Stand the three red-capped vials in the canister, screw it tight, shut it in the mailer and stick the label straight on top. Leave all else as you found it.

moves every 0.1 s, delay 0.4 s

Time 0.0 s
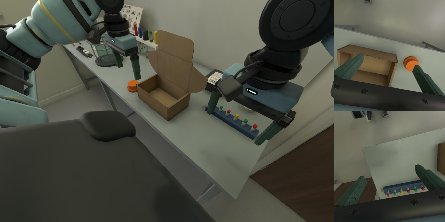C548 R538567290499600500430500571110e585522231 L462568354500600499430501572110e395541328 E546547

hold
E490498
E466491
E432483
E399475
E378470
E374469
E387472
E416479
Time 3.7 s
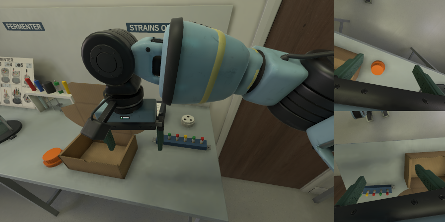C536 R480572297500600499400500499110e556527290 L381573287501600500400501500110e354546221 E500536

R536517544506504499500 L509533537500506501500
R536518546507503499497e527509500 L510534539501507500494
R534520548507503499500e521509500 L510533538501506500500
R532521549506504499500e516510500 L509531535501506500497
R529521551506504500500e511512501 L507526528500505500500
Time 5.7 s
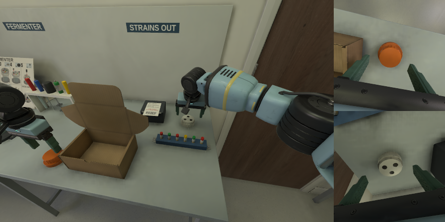C536 R526602369505595530402500518101e571546293 L389602319500600500402500518086e362543247 E500536

R500517506 L498517502500500500494
R500522507500500500497 L499521502
R500521507 L500521501
R501520506 L500520500
R501519506501500500497 L500518499
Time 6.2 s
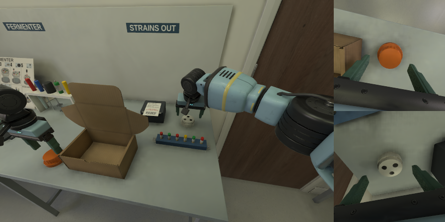C536 R526604370505595530402500518098e571547293 L389604319500600500402500518080e362543248 E500536

R501518506 L500511500
R501516506500500500500 L500504500500500500497
R501510503 L500500500500500500497
R500504501
hold
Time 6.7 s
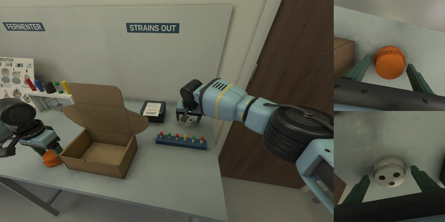C536 R526614373505595531402500518092e567554293 L388614319500600500402500518080e362546249 E500536

R500500500500500500468 L500499500500500500467
hold
hold
hold
hold
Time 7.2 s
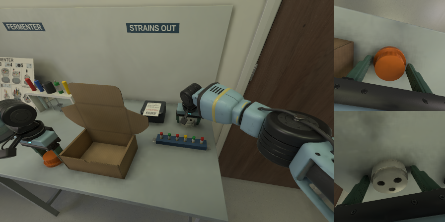C536 R527619375505595531402500518092e564557293 L388615319500600500402500518070e362547249 E500536

hold
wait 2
R500488500 L500489500
R499477499 L500477500
R497470494 L502468500
R494472485e515479499 L505466498
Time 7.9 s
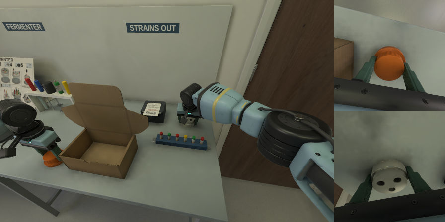C536 R527619374505595531402499518071e564557293 L388615319500600500402500518057e362547249 E500536

R491475473 L512464497e502486500
R489479461 L520461495
R489484451 L528459493
R490489445 L532458491
R492493441 L530462492
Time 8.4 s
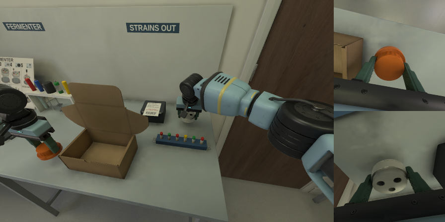C536 R525607370505595531402500518071e568550293 L390601319500600500402500518057e362544248 E500536

R494498439e523491493 L524471493
R496503439 L514484496e504491503
R497508439 L505494498e503493502
R496514442 L501499500
R495521445
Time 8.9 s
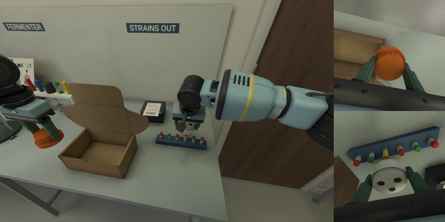C536 R520600345505595531402500517071e583543290 L403582316500600500402500518057e365536250 E500536

R494526459
R493528475
R495526488
R498523496500500500500e495510502
R500517500
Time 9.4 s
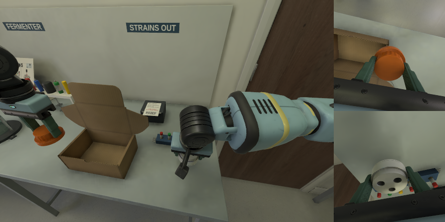C536 R518606311505595531402500518071e591542288 L407577314500600500402500518057e366533251 E500536

R500512501
R500507500
hold
hold
hold
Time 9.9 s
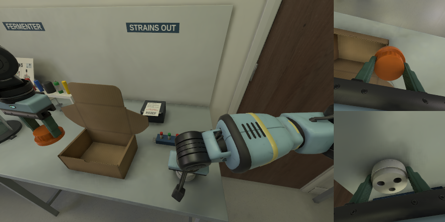C536 R517618307505595531402500518071e588549289 L407577314500600500402500518057e366533251 E500536

R500506500500500500519
hold
hold
hold
hold
R503499498499500500503
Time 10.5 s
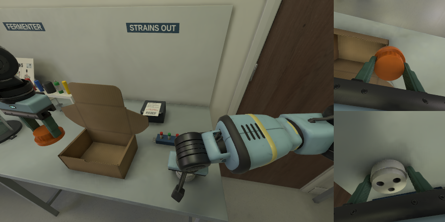C536 R516618307505595531402499517083e589550289 L407577314500600500402500518057e366533251 E500536

R503488495499500500505
R501476494
R500471495500500500490
R505472507498500500500
R514475524495500501462e515485493
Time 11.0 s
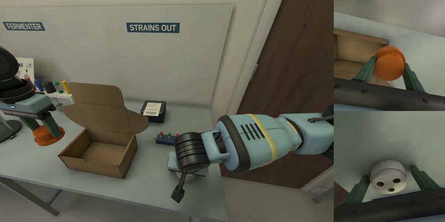C536 R517617306505595531402500518094e588549289 L407577314500600500402500518057e366533251 E500536

R521482536490500502500
R524488543484500503460
R525493544482500503468
R524494544484500503500
R520494538489500502500
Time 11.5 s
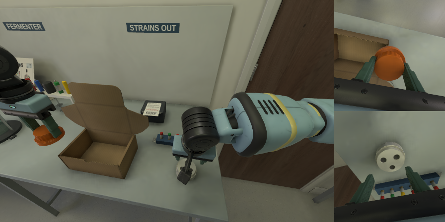C536 R520604311504596526402500517063e592543287 L407577314500600500402500518057e366533251 E500536

R516495529
R510497518
hold
hold
R500500500
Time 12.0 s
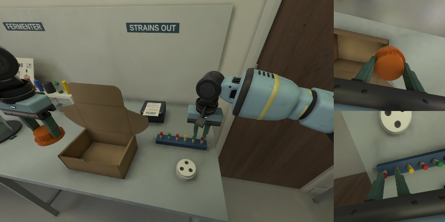C536 R532600333500600500402500518024e593544287 L407577314500600500402500518057e366533251 E500536

hold
R503505500e502498499
R506512498
R507517498
R505518498
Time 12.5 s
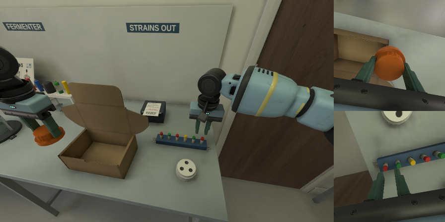C536 R534599336500600500402500518024e592544287 L407577314500600500402500518057e366533251 E500536

R502516499
R501516500
R500511501
R500504500
hold
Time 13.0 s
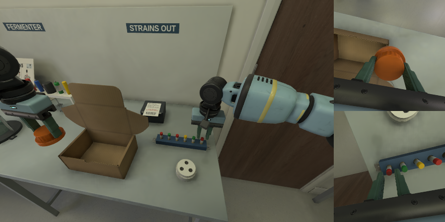C536 R536607336500600500402500518024e595547287 L407578315500600500402500518057e366533251 E500536

R500500500500500500495
hold
R500500500500500500495
hold
R500500500500500500496
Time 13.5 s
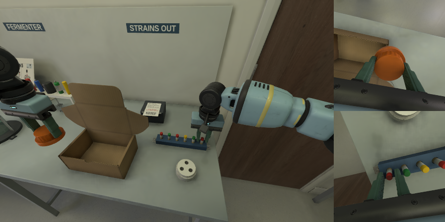C536 R536610336500600500402500518024e595549287 L407578315500600500402500518057e366533251 E500536

hold
R500500500500500500497
hold
R500500500500500500497
R500500500500500500497
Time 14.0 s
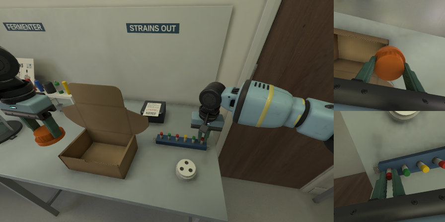C536 R536610336500600500402500518012e595549287 L407578315500600500402500518057e366533251 E500536

R500500500500500500497
R500500500500500500497
R500500500500500500497
R500497500500500500497
R500487500500500500497
R500475499500500500497
R499466498500500500497
R495464493500500500497e499480499
R483473476500500500497e500481498
R471486460500500500497
R466499454500500500497
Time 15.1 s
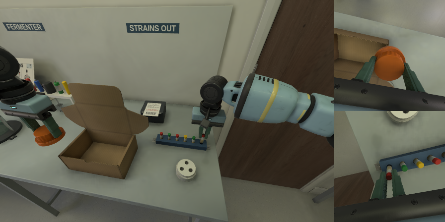C536 R536603336500600500402500518012e595547286 L407578315500600500402500518057e366533251 E500536

R468508456499500500497
R472509466499500500497
R479506477500500501497
R489503489500500501497
R497501496499500500497
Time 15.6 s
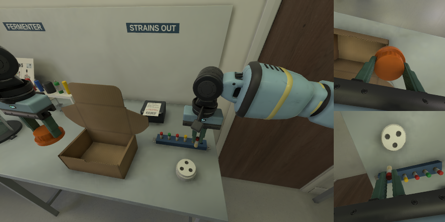C536 R525594319500600501402500518012e594540286 L407577314500600500402500518057e366533251 E500536

R500500500499500500497
R500500500500500500497
R500500500500500500497
R500503501500500500497
R501511502500500500497e501503500
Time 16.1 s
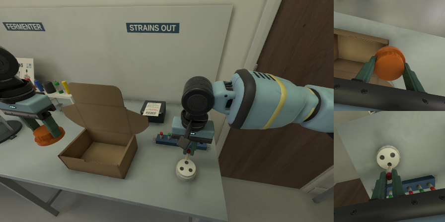C536 R517596310500600500402500518012e590541288 L407577314500600500402500518057e366533251 E500536

R501516502500500500497e499505501
R501515501500500500497e499506501
R500512500500500500497
R500511500500500500497
R500514500500500500497
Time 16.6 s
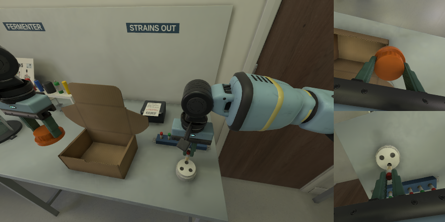C536 R518599311500600500402500518012e590542288 L407577315500600500402500518057e366533251 E500536

R500516500500500500505
R500516500
hold
R500503500
hold
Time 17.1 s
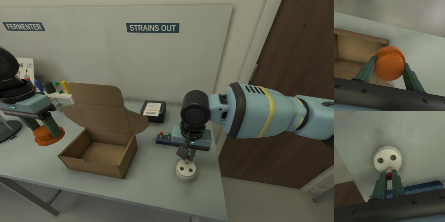C536 R518606311500600500402500518012e590545288 L407577314500600500402500518057e366533251 E500536

hold
R500500500500500500510
R500500500500500500507
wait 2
R500497500
R500488500
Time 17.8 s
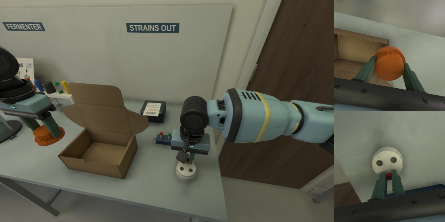C536 R518610311500600500402500518014e590548288 L407577314500600500402500518057e366533251 E500536

R500479502
R498475507
R496476516500500500503e493485501
R493484531500500500500
R491492543500500500504
